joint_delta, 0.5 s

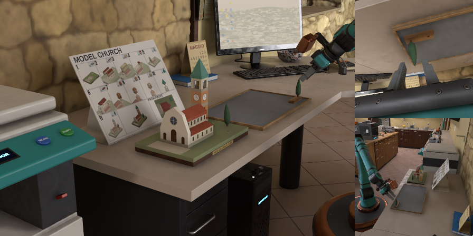R joints 78 -16 134 48 40 -77, 263 -461 105, 56 -37 -74, 55 84 0, 35. Camera 693 1395 535, 4 -95 -31, -100 -4 -1

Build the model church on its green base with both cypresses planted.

R475547524567439431500
